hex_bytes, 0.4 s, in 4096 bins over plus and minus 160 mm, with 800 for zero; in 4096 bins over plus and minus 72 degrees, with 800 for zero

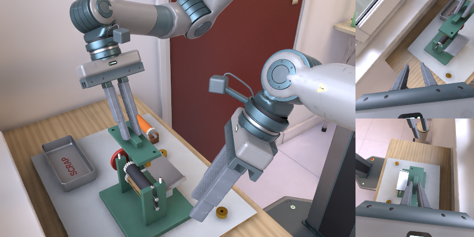R -106 447 584, 27 88 -39, -83 0 -56, 15. L 33 451 389, -49 86 -12, 9 18 98, 40. Base. Camera 1428, -1 58 82, 100 1 0

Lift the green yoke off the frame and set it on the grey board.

41A7165EA800800800FFF8D08F886179B7EA882B03800800800
